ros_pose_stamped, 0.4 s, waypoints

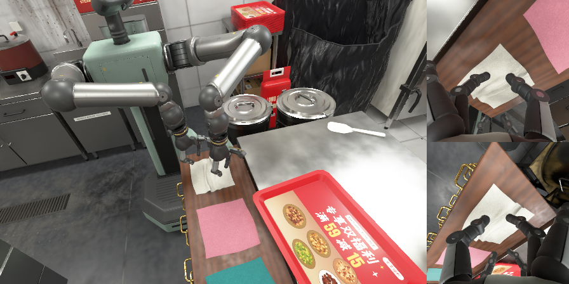R 402 191 54, 0 18 -98, -70 71 13, 29, tips 0 -24 145, 23 103 129, 0 22 147, -23 103 129. L 497 290 53, 0 0 -100, 70 -71 0, 28, tips 0 24 145, 23 -102 129, 0 -22 146, -23 -102 129. Camera 1073 215 729, -74 7 -67, 19 98 -11
right_pose: {position: {x: 0.4023, y: 0.1914, z: 0.0535}, orientation: {x: -0.374, y: 0.923, z: 0.085, w: 0.035}}
right_gripper: {position: 0.0287}
right_thumb: {thumb_x: 0.0000, thumb_y: -0.0241, thumb_z: 0.1447}
right_index: {index_x: 0.0230, index_y: 0.1029, index_z: 0.1289}
right_middle: {middle_x: 0.0000, middle_y: 0.0223, middle_z: 0.1465}
right_ring: {ring_x: -0.0230, ring_y: 0.1029, ring_z: 0.1289}
left_pose: {position: {x: 0.4970, y: 0.2896, z: 0.0529}, orientation: {x: -0.925, y: -0.380, z: 0.000, w: 0.001}}
left_gripper: {position: 0.0278}
left_thumb: {thumb_x: 0.0000, thumb_y: 0.0238, thumb_z: 0.1447}
left_index: {index_x: 0.0230, index_y: -0.1021, index_z: 0.1293}
left_middle: {middle_x: 0.0000, middle_y: -0.0217, middle_z: 0.1464}
left_ring: {ring_x: -0.0230, ring_y: -0.1024, ring_z: 0.1292}

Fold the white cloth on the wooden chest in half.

right_pose: {position: {x: 0.4225, y: 0.1783, z: 0.0480}, orientation: {x: -0.542, y: 0.837, z: 0.062, w: 0.039}}
right_gripper: {position: 0.0285}
right_thumb: {thumb_x: 0.0000, thumb_y: -0.0240, thumb_z: 0.1448}
right_index: {index_x: 0.0230, index_y: 0.1021, index_z: 0.1290}
right_middle: {middle_x: 0.0000, middle_y: 0.0221, middle_z: 0.1466}
right_ring: {ring_x: -0.0230, ring_y: 0.1021, ring_z: 0.1290}
left_pose: {position: {x: 0.4753, y: 0.3032, z: 0.0482}, orientation: {x: -0.837, y: -0.547, z: 0.001, w: 0.000}}
left_gripper: {position: 0.0279}
left_thumb: {thumb_x: 0.0000, thumb_y: 0.0239, thumb_z: 0.1442}
left_index: {index_x: 0.0230, index_y: -0.1030, index_z: 0.1296}
left_middle: {middle_x: 0.0000, middle_y: -0.0215, middle_z: 0.1465}
left_ring: {ring_x: -0.0230, ring_y: -0.1026, ring_z: 0.1291}
